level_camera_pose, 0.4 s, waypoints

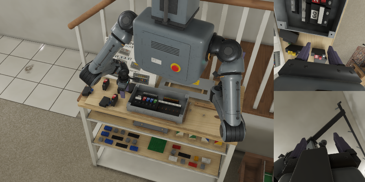R 473 989 1218, 18 -92 34, -18 31 93, 94. L -122 1498 1423, 0 100 0, -32 0 -95, 58. Base. Camera 1625, -2 72 69, 100 3 0
R618747554518408534482531593094 L469874606500600500468500405058 B500500500

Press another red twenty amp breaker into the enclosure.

L452874609500600500468500405058
